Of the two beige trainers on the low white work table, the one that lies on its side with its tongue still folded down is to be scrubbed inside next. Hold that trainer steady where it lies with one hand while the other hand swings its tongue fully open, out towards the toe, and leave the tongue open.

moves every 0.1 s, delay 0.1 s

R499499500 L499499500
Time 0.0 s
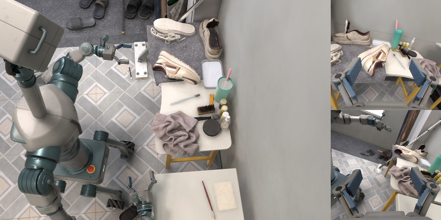C568 R469861320484508598592466518096e401873255 L454856470599507492493481402096e334866432

B499503499
B495509497
B490518494
B485528492
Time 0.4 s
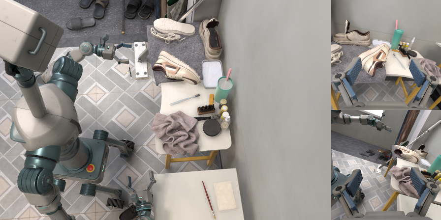C568 R467861321485507599593466516096e398873259 L454856472599508491492482402096e333866436

B481537489
B477543487
B473549485
B471553483
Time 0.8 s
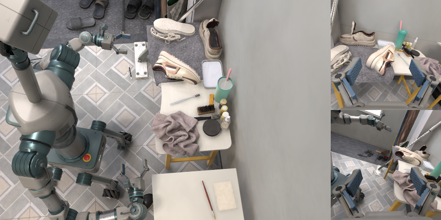C568 R459861339489508599593466513096e388873278 L451856490599508487489481402096e329866458

R499498500 B470557482
B469558482
B469558482
B469557482
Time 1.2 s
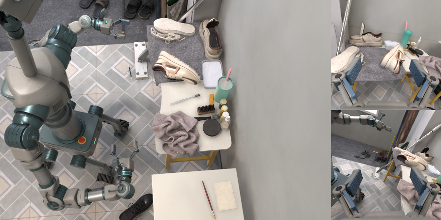C568 R448861361494508600594466508096e373873304 L448856512598508481483481403096e325866487

B470555483
B473551484
B476546486
B479539488
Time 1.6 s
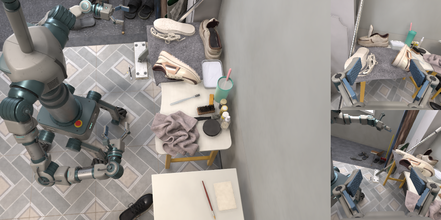C568 R440861380499508600594466504096e364873323 L447856531597508477479481404096e323866507

B483531490
B488522493
B493513496
B497505498
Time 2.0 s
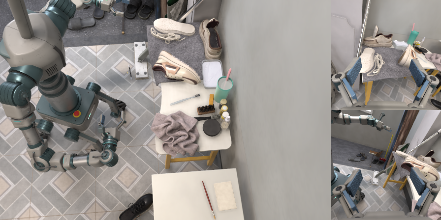C568 R435860392502508600594466501096e356873339 L447857543596508474476481405096e321866525

hold
hold
hold
hold
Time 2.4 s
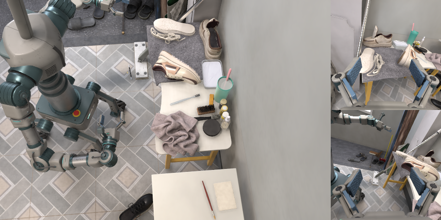C568 R435861390502507600594466501096e356873339 L446856541596508474476481405096e321866525

L500500501 B500500500
R503500506500502501500 L505502494501502500500
R506502512500504502496 L512504486502504501500
R511504520499507504500 L521508476504507502500
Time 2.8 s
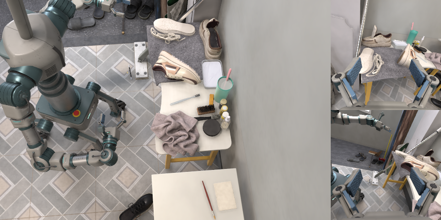C568 R436861393504508600594467499096e356873340 L448857540596508472474482405096e322867526

R516506527498510506485 L529511469506509503500
R519507531498512507500 L533512465508509504500e533510530
R520507531499512506478 L534511464509509506500e540513527
R520508530499511506500 L535511464509509508500e548516524
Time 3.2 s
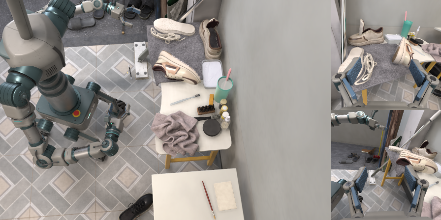C568 R445865406519511598596477484070e357877346 L463863524590518460462491408096e337871539

R520508530498511507478 L536511465510508509500
R520509529498512507500 L536510466511507510500e563522505
R521509528498512507477 L536509465511507511500e568524492
R521510527498512507500 L536508466511507512500e572523480
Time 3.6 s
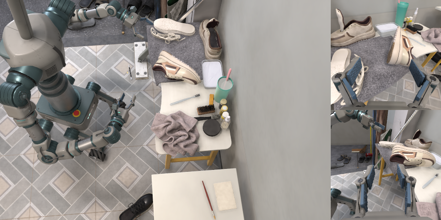C568 R454870419533517593594486469040e361880352 L480869508581537455452498412096e363881541

R521511526498512506476 L536507466512506512500e574520469
R521513526499512506500 L536507465512505512500e574516460
R521514526499512506482 L535506465512505512500e570508454
R520514526499513505500 L535505464512505512500e568500449
